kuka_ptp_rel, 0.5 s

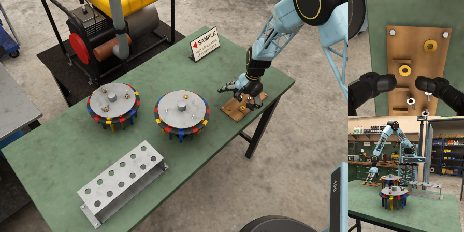R joints 38 51 -14 106 27 26 -44, 473 -483 45, 0 0 -100, 89 -46 0, 27, tips 0 -26 158, 30 125 157, 0 24 160, -30 123 159. Torso joints 650. Base. Camera 499 382 1036, 21 -56 -80, -94 -35 0

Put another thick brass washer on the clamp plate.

PTP_REL {A1 1.18, A2 3.00, A3 1.47, A4 -1.05, A5 0.51, A6 -2.20, A7 -0.56}
GRIP(22.1)
SET_thumb({thumb_x 0.0, thumb_y 3.4, thumb_z -0.1})
SET_middle({middle_x 0.0, middle_y -3.7, middle_z 0.1})
